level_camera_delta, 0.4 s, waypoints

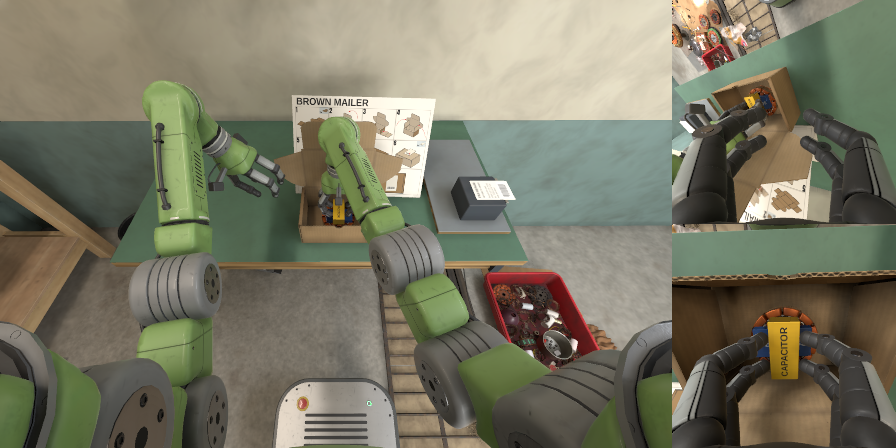R 9 617 498, 0 100 0, -100 0 0, 34, tips 18 -24 146, 18 26 146, -18 25 146, -18 -25 146. L -168 485 460, 43 89 11, -86 38 35, 41, tips 18 29 146, 18 -28 146, -18 -29 146, -18 28 146. Base. Head 0 54. Camera 687, 0 81 58, 100 0 0

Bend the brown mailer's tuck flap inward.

R501464497505500502509t500494500i500503500m500505500r500496500 L540479500493513465502t500501500i500499501m500499501r500501501
